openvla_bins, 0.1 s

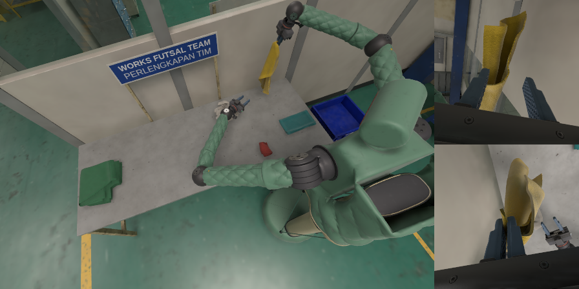R 390 -650 1208, -12 32 94, 35 90 -26, 4. L 214 -344 1424, 71 -62 35, -71 -59 39, 50. Base. Camera 2160, -9 -46 -88

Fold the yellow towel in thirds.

128 128 128 128 128 128 0 128 128 127 128 128 128 116 128 128 128
